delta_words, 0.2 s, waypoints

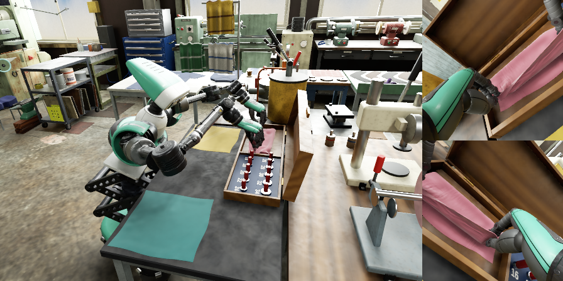R 173 566 1006, 16 99 -4, 98 -17 -14, 0, tips 14 40 126, 24 49 125, 7 53 127, -10 43 56, -22 42 51. L 217 567 1199, 15 99 -3, -91 15 37, 0, tips 14 -46 122, 24 -53 126, 5 -52 125, -10 -43 56, -22 -42 51. Base. Camera 606, -2 47 88, 100 3 0

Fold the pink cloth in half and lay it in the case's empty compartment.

R left 5 up 4 away 2 tipnear 2 tipright 7t502523491i497490496m498488494r500499500l500500501 L left 4 up 4 tipnear 2 tipright 7t502488495i497511496m500507496r500500500l500500500 B500500500
